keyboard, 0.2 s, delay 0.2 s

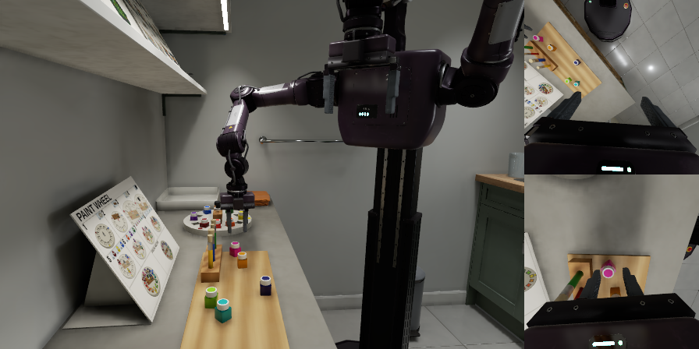R -80 374 1024, 0 100 0, 98 0 19, 40. L 182 -16 626, 0 100 0, 78 0 -63, 110. Base. Camera 470, 0 18 98, 100 -1 0

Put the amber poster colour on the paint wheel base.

R> d4 f9 s34 L> s1
